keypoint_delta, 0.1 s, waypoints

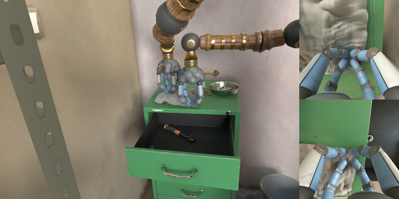R 163 431 979, 0 100 0, -89 0 -45, 27, tips 0 -25 177, 23 0 177, 0 22 177, -23 0 177. L 74 429 1168, 0 100 0, -96 0 -28, 16, tips 0 18 178, 18 0 178, 0 -18 178, -18 0 178. Camera 1297, -4 38 93, 100 10 0

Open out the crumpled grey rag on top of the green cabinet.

R499503500506500503497500496t500497501i503500502m500502501r498500501 L500503501484501495516501505t500511501i511500501m500489501r488500501
